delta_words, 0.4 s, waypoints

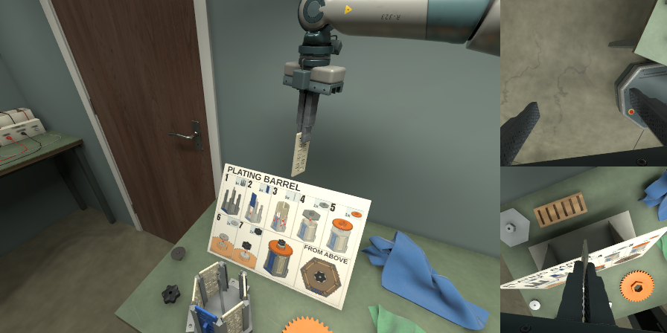R 135 228 495, 1 100 0, 60 0 -80, 4. L -545 252 216, 0 100 0, 100 0 8, 128. Base. Camera 624, 0 54 84, 100 0 0

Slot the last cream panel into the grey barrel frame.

R left 82 down 34 near 88 cw 28 close 4 L right 0 B500500500
